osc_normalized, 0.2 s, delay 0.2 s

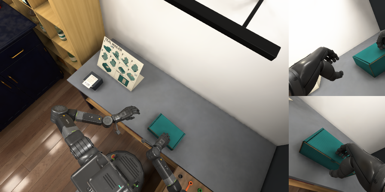R 436 -21 88, 22 2 -97, 97 10 23, 61, tips 15 8 125, 21 84 125, 4 84 125, -12 82 122, -28 83 109. L 400 232 163, 60 -28 -75, -77 7 -63, 42, tips 15 -18 125, 21 -75 126, 4 -75 125, -12 -76 122, -28 -78 109. Base. Camera 125 -14 1374, 33 24 -91, 73 -68 8

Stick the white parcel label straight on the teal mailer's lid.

[0.002, -0.001, 0.011, 0.000, 0.000, 0.000, -0.28, 0.000, 0.007, 0.000, 0.000, 0.000, 0.000, 0.000, 0.008, 0.000, 0.000, 0.006, 0.000, 0.000, 0.017, 0.000, 0.000, 0.000, 0.000, 0.000, 0.000, 0.000, 0.12, 0.000, 0.000, 0.000, 0.000, 0.000, 0.000, 0.000, 0.000, 0.000, 0.000, 0.000, 0.000, 0.000, 0.000, 0.000, 0.000, 0.000, 0.000]
